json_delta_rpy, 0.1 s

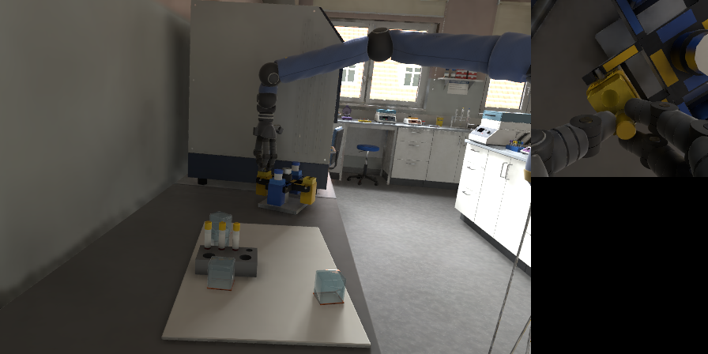R 846 -678 155, -1 4 -100, -45 89 4, 3, tips 0 -14 176, 15 14 178, -15 10 178. Base. Camera 922 786 463, -6 -97 -24, -100 4 7

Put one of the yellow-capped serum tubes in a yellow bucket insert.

{"arm": {"position": {"x": 0.1, "y": 0.4, "z": 0.7}, "thumb": {"thumb_x": 0.0, "thumb_y": -3.0, "thumb_z": 0.0}, "index": {"index_x": 0.0, "index_y": 3.0, "index_z": 0.0}, "middle": {"middle_x": 0.0, "middle_y": 2.0, "middle_z": 0.0}}}
